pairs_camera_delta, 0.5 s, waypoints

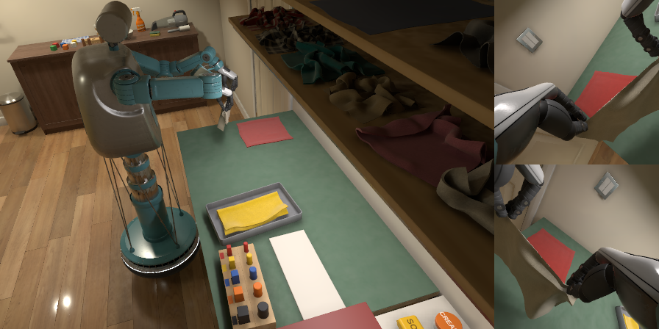R -105 -279 1748, 6 80 60, 100 -8 1, 0, tips 14 38 124, 22 48 125, 5 48 125. L -87 -395 1899, 6 79 60, -99 -3 13, 0, tips 16 -35 124, 22 -49 125, 5 -46 125. Base. Camera 1033, -6 -80 -60

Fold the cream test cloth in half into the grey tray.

R: position x=+13 y=-16 z=+17 rotation rx=+0.6 ry=+3.7 rz=+2.7 thumb thumb_x=+4 thumb_y=+26 thumb_z=-12 index index_x=-3 index_y=-18 index_z=-9 middle middle_x=+0 middle_y=-8 middle_z=-4 | L: position x=+34 y=-15 z=+13 rotation rx=+0.6 ry=+5.2 rz=+3.8 thumb thumb_x=+2 thumb_y=-25 thumb_z=-10 index index_x=-3 index_y=+18 index_z=-9 middle middle_x=+0 middle_y=+8 middle_z=-4 | base forward=+0 left=+0 turn_left=+0.0
